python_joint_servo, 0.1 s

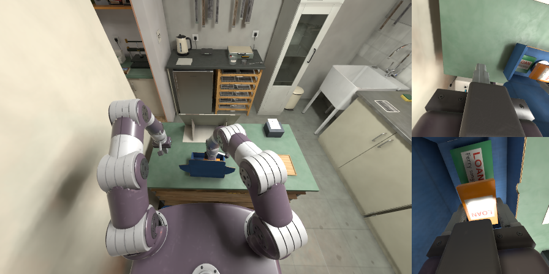R joints -21 52 43 59 -1 26 -65, 466 -39 946, 0 -1 -100, 100 -7 0, 69. L joints 7 45 17 92 1 22 -8, 495 243 1052, 7 0 -100, -1 -100 -1, 0. Torso joints 923. Base. Head 0 52. Camera 19 0 1793, 62 0 -79, 0 -100 0
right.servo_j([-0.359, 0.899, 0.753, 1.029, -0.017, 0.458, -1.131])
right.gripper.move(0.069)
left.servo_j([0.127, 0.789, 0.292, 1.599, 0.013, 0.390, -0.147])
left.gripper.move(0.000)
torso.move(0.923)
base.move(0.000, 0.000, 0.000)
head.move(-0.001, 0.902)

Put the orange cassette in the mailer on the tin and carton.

right.servo_j([-0.402, 1.019, 0.717, 0.941, -0.010, 0.453, -1.094])
right.gripper.move(0.061)
left.servo_j([0.126, 0.788, 0.292, 1.600, 0.013, 0.390, -0.146])
